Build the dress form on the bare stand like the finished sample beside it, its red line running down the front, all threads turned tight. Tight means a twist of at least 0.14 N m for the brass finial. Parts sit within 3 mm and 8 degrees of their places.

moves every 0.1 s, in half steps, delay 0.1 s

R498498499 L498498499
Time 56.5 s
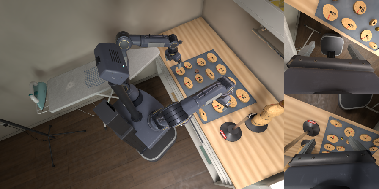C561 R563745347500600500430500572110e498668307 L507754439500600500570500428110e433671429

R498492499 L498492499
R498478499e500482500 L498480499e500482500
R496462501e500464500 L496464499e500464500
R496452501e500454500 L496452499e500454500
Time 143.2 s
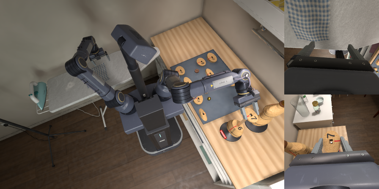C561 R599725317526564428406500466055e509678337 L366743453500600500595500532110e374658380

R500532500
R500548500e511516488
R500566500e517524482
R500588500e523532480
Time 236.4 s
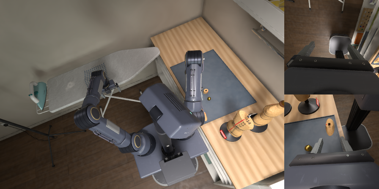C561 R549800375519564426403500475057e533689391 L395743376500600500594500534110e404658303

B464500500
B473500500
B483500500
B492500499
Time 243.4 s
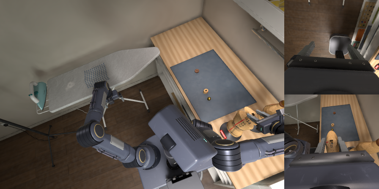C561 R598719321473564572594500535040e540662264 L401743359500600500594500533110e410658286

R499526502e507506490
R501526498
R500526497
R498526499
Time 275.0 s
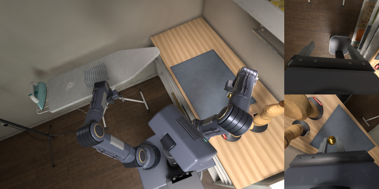C561 R586738355496600502407495537026e551654293 L401743359500600500594500533110e410658286

R544410399497448493500
R542436398496462495500
R540460401498476496500
R530484419498488499500
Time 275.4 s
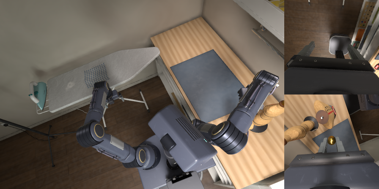C561 R595721334499600501400499505026e543656278 L401743359500600500594500533110e410658286

R520500443498494499500
R512504469
hold
hold
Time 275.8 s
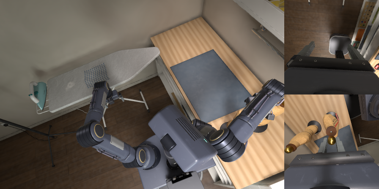C561 R599721324500600500400500501026e541658272 L401743359500600500594500533110e410658286

hold
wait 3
R499500494
R500500490
R499500487
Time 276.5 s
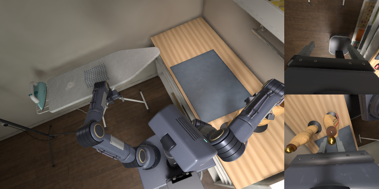C561 R599721324500600500400500501026e541658272 L401743359500600500594500533110e410658286

R500500486
R499500487
R499502487
R500506490
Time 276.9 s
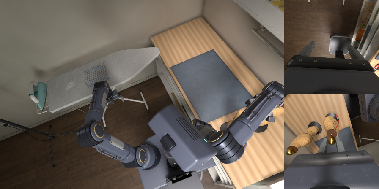C561 R599721322500600500400500501026e540659270 L401743359500600500594500533110e410658286

R500508490
R500506493
R501506496
R500508497
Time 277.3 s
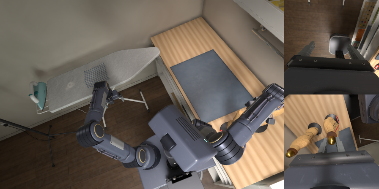C561 R598723320500600500400500501026e539659269 L401743359500600500594500533110e410658286

R500508497
R500506497
R500506500
R500504500
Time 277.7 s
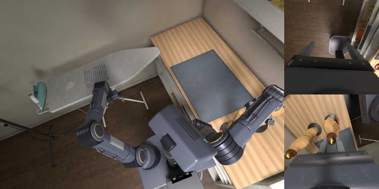C561 R598725320500600500400500501026e539659269 L401743359500600500594500533110e410658286

hold
hold
R500502500500548500500
R500502500500596500500
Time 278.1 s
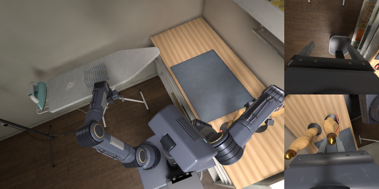C561 R598725319500600500400500504026e539659269 L401743359500600500594500533110e410658286

R500502500500618500500
R500502500500620500500
R500502500500620500500
R502502501500618500500
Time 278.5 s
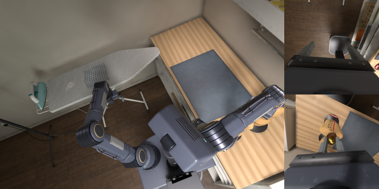C561 R598725320500600500437500577026e533655279 L401743359500600500594500533110e410658286

R502502501500618500500
R502502501500622500500
R502502501500622500500e478492556
R503502500500618500500
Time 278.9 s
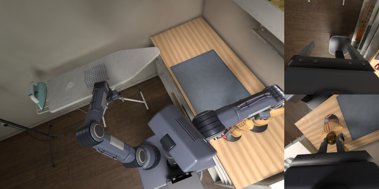C561 R598725320500600500516500599026e528653289 L401743359500600500594500533110e410658286

R503502500500620500500
R503502500500618500500
R501502498500620500500
R501502498500622500500
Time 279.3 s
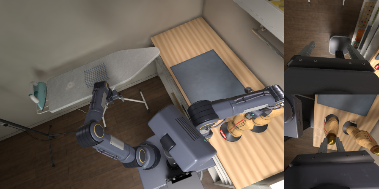C561 R598725320500600500585500553026e525652299 L401743359500600500594500533110e410658286

R501502498499620502500
R501502498499618502500e493502549
R501502498500620500500
R501502498500620500500
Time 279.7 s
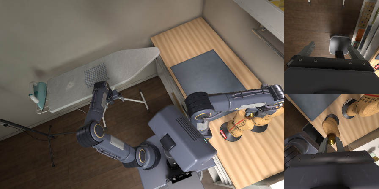C561 R598725320500600500595500469026e523652308 L401743359500600500594500533110e410658286

R501502498500620500500
R501502498500612500500
R501502498500572500500
R500502500500528500500
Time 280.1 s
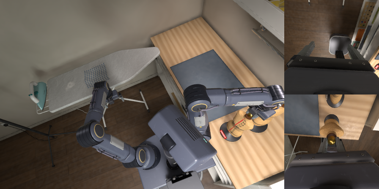C561 R599725320500600500544500410026e522653317 L401743359500600500594500533110e410658286

hold
hold
R501500498500500500500
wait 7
R501500498500500500510
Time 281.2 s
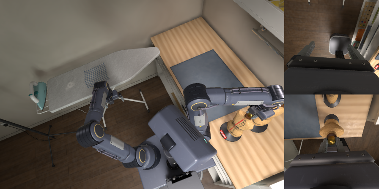C561 R599725320500600500538500408026e522653318 L401743359500600500594500533110e410658286

R501500498500500500508
hold
hold
hold
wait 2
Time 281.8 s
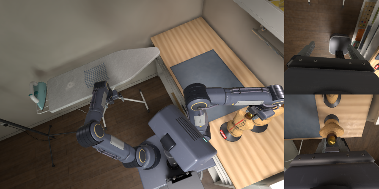C561 R599725320500600500538500408036e522653318 L401743359500600500594500533110e410658286

R500500497500470500500
R498500499500426500500
R498502499500396500500
R500500497500390500500
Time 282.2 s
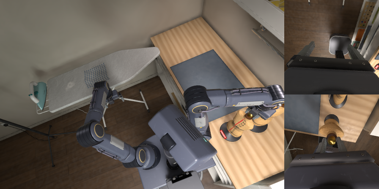C561 R598725320500600500567500426034e522653315 L401743359500600500594500533110e410658286

R501500498500388500500
R501500498500386500500e508498464
R501500498500386500500
R500498497500386500500
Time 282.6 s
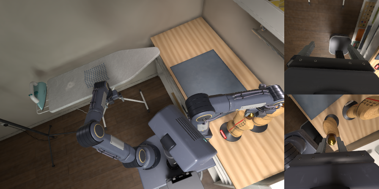C561 R599726320500600500600500498034e523652306 L401743359500600500594500533110e410658286

R500498497500386500500
R500500497500386500500
R501500498499388502500
R501500498499386502500
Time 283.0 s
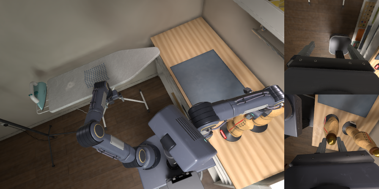C561 R598726320501600500570500572034e525652297 L401743359500600500594500533110e410658286

R501498498500386500500e515504461
R500498497502386501500
R498500499500386500500
R500500500500386500500
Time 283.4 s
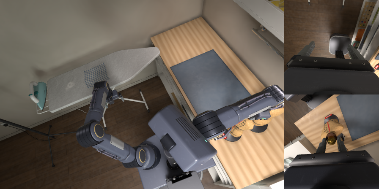C561 R598725320500600500495500600034e528653288 L401743359500600500594500533110e410658286

R501500498500384500500
R501498498500386500500
R501500498500386500500
R501500498500388500500e528518456
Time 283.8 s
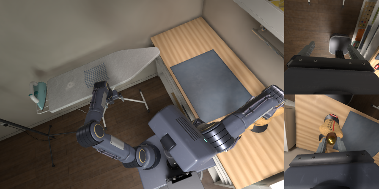C561 R598725320500600500423500564034e533656278 L401743359500600500594500533110e410658286

R500500497500386500500
R500498497500388500500
R500498497500390500500
R500500500500388500500
